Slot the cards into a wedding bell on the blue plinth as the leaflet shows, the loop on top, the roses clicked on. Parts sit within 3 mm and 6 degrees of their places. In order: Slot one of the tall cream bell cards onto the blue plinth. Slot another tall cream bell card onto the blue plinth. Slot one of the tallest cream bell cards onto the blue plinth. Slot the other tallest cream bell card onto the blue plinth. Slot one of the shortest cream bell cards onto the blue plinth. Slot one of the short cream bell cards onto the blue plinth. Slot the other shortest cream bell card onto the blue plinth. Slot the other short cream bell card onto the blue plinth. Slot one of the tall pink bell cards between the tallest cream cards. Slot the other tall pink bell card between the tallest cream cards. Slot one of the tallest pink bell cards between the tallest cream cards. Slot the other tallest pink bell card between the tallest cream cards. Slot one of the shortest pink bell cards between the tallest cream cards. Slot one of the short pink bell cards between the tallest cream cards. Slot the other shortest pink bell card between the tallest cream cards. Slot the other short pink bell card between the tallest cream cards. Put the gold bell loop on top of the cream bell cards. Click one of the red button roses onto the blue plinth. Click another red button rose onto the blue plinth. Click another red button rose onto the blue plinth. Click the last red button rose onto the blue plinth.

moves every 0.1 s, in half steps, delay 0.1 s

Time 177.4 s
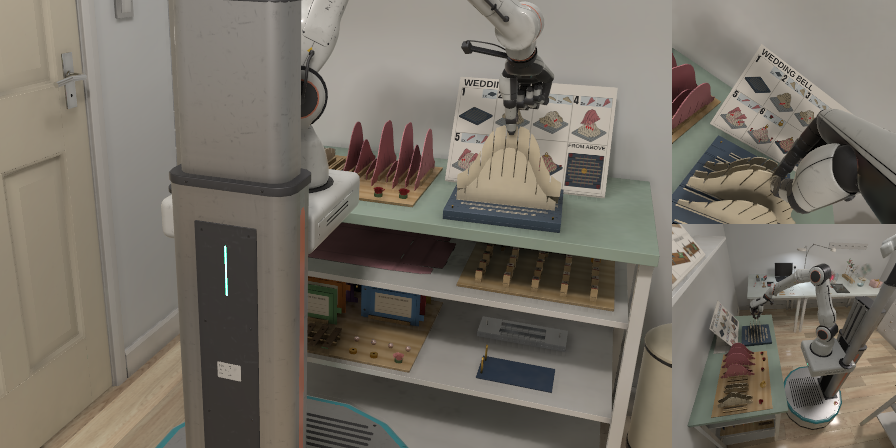C520 R606598692505600508539491592000t522556676i524574678m509564589r485561580l469559573e511485624

hold
R498506499
R498514499
R498516499
R498514499
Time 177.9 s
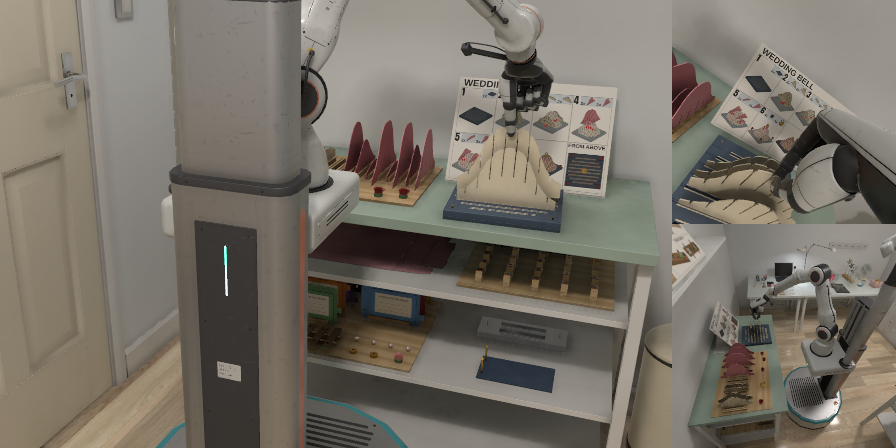C520 R606600692505600508539491592000t522556676i524574678m509564589r485561580l469559573e512486624

R496512499
R496510499
R498510499
R498508499
R496504500
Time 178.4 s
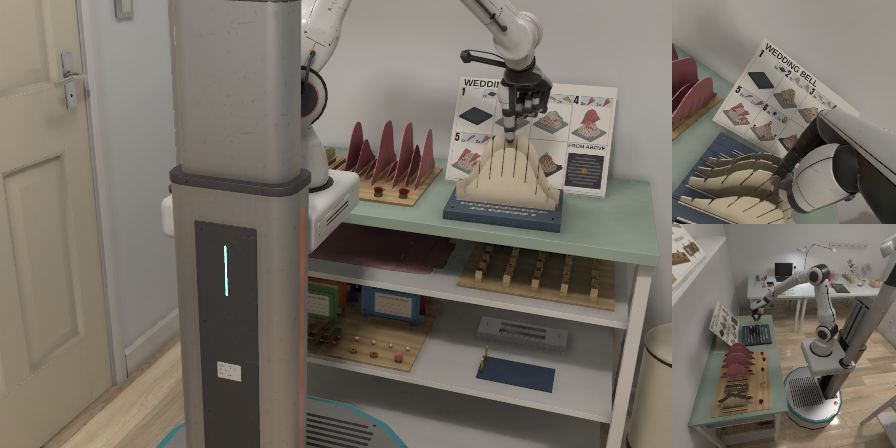C520 R606604692505600508539491592000t522556676i524574678m509564589r485561580l469559573e513487625

R496502500
R501502498501500503500
R505502498502500505500
R505502498
R501500498
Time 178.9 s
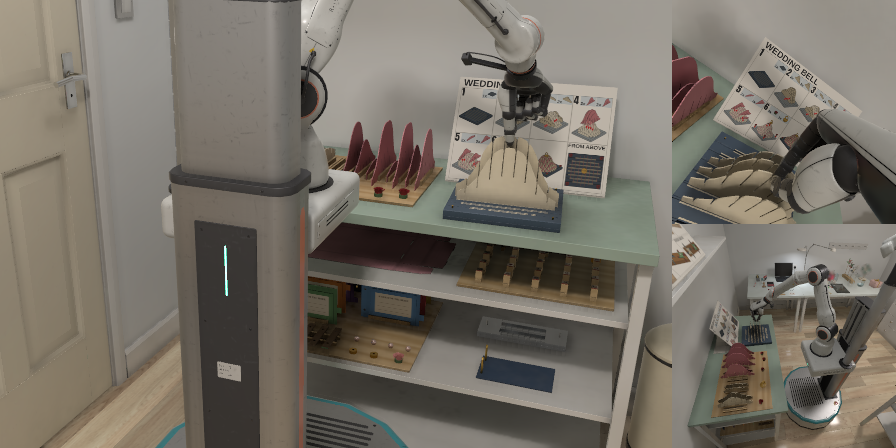C520 R606605692503600509539491591000t522556676i524574678m509564589r485561580l469559573e515487625

hold
hold
R496504499505500498500
R497510497508500497500
R497512497508500497500
R496510499508500497500
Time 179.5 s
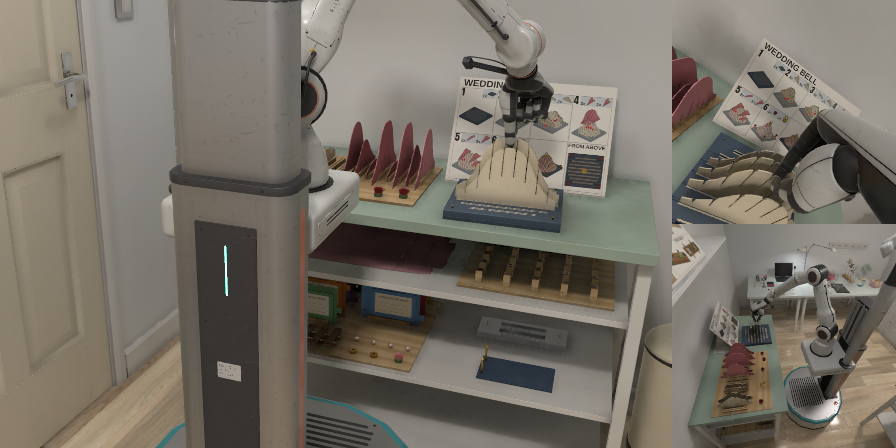C520 R606606692504599513539487591000t522556676i524574678m509564589r485561580l469559573e516488624

hold
R499502497
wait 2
Rt502508497i501493497
R498500499t500503499i500497499
Rt500499500i500501500
Rt500498500i500501500
Rt500498500i500502500
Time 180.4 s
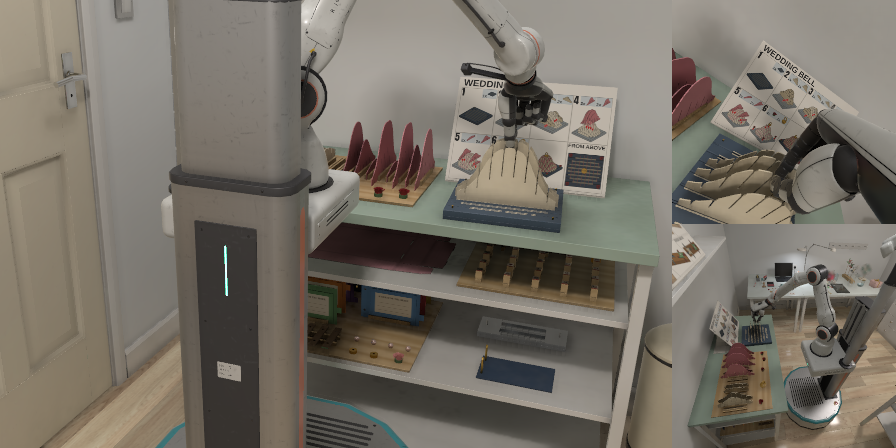C520 R606607692505599516539484591000t522555676i523576678m509564590r485561580l469559573e516488624

Rt500498500i500502500
Rt501498500i500503500
Rt500498500i499503500m500499502r500499501l500499501
R498496499i499503500m500497505r500500505l501497504
R498480499i499503500m500499505r501498505l500497508
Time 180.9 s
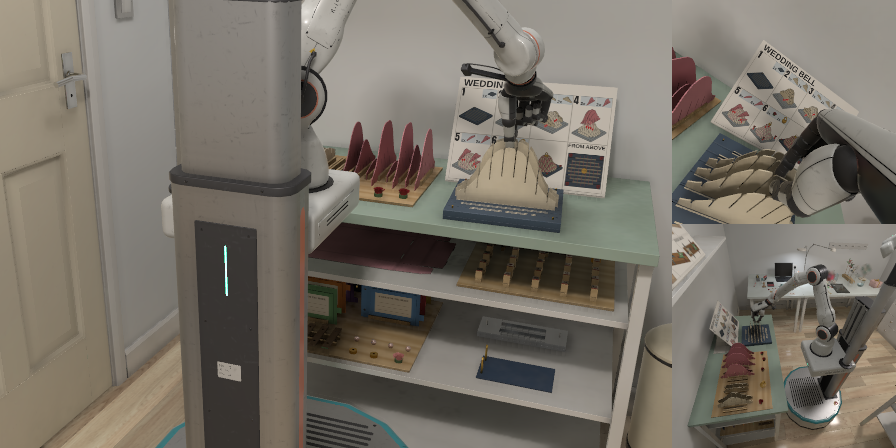C520 R606607692505599515539484591000t522553676i523579678m509564590r485560580l469559573e516488624

R496464500500498500500t500498500i500504500m500499510r501498509l500499505
R481460510500488500500r500498507l501500503
R466470521499478502500m499501506r499501505l501500502
R453482531497470501500m500500503r499500503l501500502
R448492535497464501500m500500503r500500503l500500502
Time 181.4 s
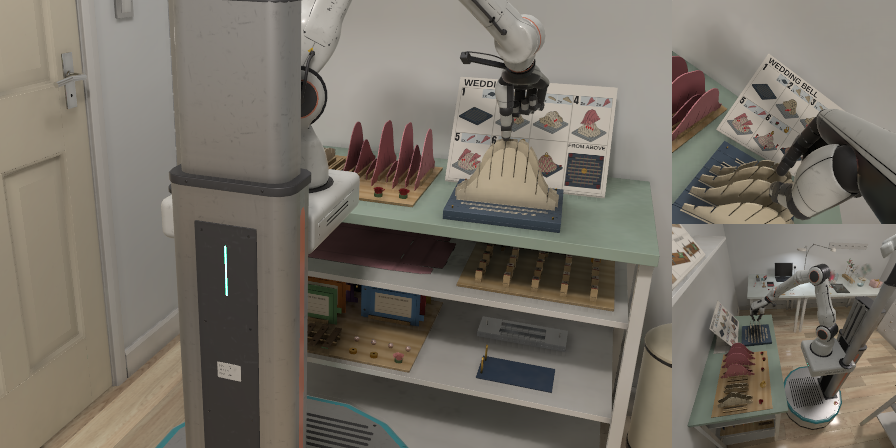C520 R601600695503599515529484595001t522550676i523583678m509562602r486558591l469556581e512486624

R444500538499460502500m500500503l500500502
R444502538499460502500r500499502l500500502
R442502538499462502500l501500502
R442504538497462501500
R442504538497460501500l501499501
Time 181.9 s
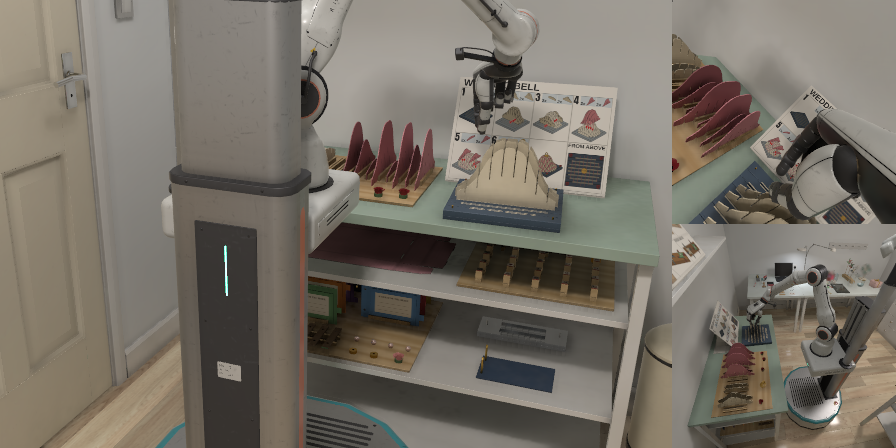C520 R586600705498599513493487599001t522550676i523583678m509562605r486557594l470556584e514488628

R444502538499460502500
R442504538499462502500
R439502541499462502500
R436502544497462501500
R433504545497462501500
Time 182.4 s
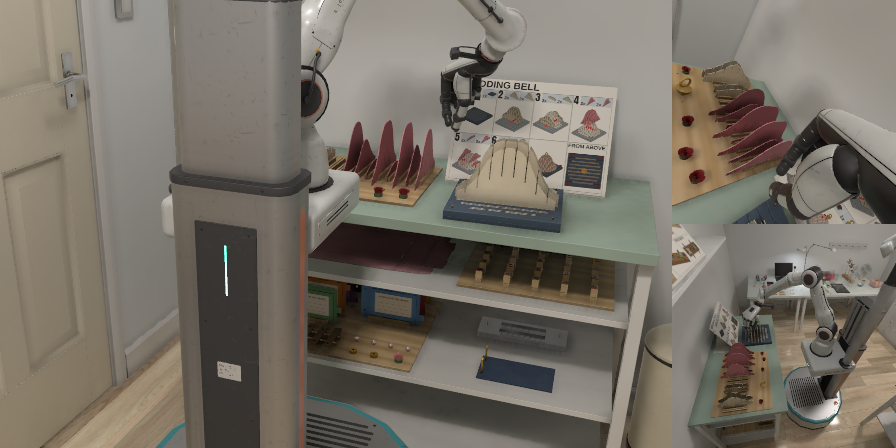C520 R570601715495599510458489590001t522550676i523583678m509562605r486557594l470555584e515490636

R429504550500462500500
R423504554500462500500
R416504560500462500500
R408504565500462500500
R403506567500466500500
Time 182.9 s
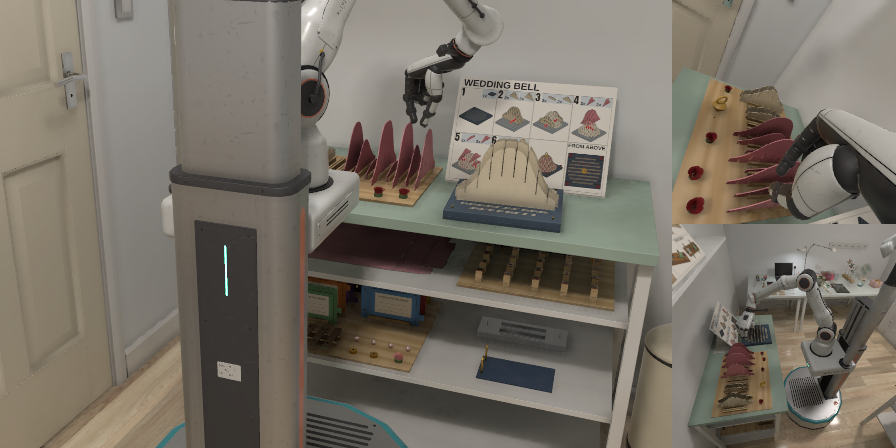C520 R549603730493600506428491569001t522550676i523583678m509562605r486557594l470555584e513493646

R402504569500472500500
R401506571499478502500
R403504572500484500500
R404504570502488501500
R404502570504490501500
